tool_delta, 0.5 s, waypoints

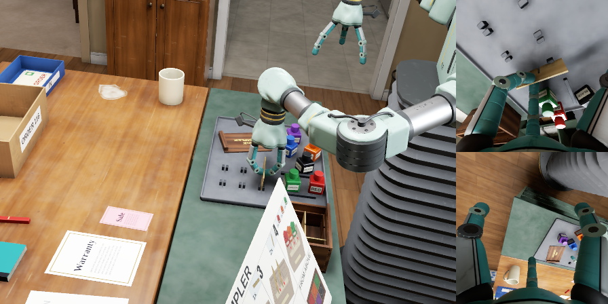R 402 615 1497, 0 100 0, -25 0 -97, 142, tips 0 -82 147, 71 41 147, -71 41 147. L 169 792 1085, 0 100 -7, 8 7 99, 67, tips 0 112 126, 6 1 142, -7 0 143. Base. Camera 1635, 5 56 82, 100 -10 0

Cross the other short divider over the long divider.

R500500500500500500500 L499495441500499489503t500500501i486503491m517502491 B500500500
